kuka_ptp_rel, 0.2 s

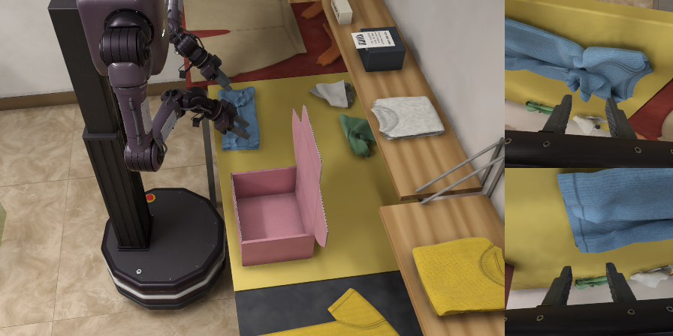R joints 2 20 -81 101 68 -46 14, 358 -10 77, 72 4 -69, -5 100 0, 45. L joints 34 68 -122 123 52 -37 72, 294 214 87, 66 -14 -74, -6 97 -24, 45. Torso joints 870. Base. Camera 387 -1343 1397, 0 66 -75, 100 0 -1

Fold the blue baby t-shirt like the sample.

R: PTP_REL {A1 0.00, A2 1.66, A3 0.71, A4 4.00, A5 -0.76, A6 -3.53, A7 -2.42}
L: PTP_REL {A1 2.79, A2 4.49, A3 0.15, A4 2.92, A5 -7.46, A6 0.88, A7 -1.31}
